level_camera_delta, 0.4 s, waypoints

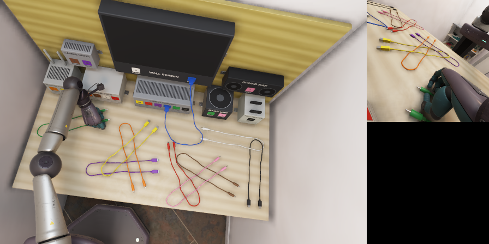R -268 1154 377, 23 97 7, 31 0 -95, 6, tips 18 32 107, 18 62 108, 6 43 74, -10 40 67, -21 39 60. Base. Camera 1158, 10 94 32, 99 -11 0

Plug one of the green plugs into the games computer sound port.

R501509501500500500501t500499500i500500500m500500500r500500500l500500500 B500500500
